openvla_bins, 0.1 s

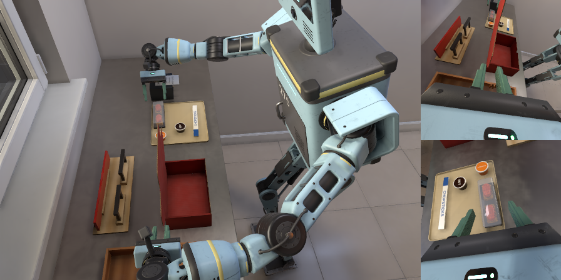R -251 -192 1493, 9 100 2, -99 9 -9, 74. L -136 252 905, -8 -29 95, 100 -8 6, 22. Base. Camera 1841, 0 -68 -73

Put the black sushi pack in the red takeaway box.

130 135 128 128 128 128 172 128 128 128 128 128 128 52 128 128 128
